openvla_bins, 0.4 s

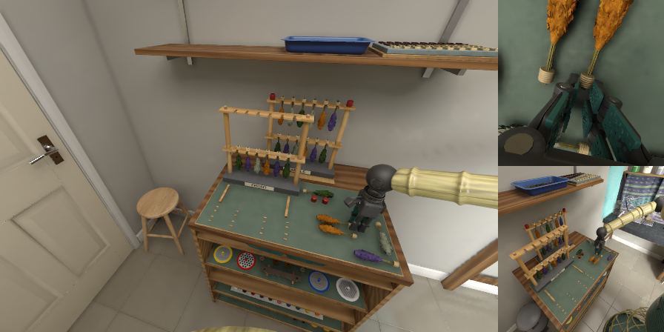R 412 223 734, 0 80 59, 25 -57 78, 16. Camera 648, 0 -80 -60

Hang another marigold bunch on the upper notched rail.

128 116 119 129 129 127 32
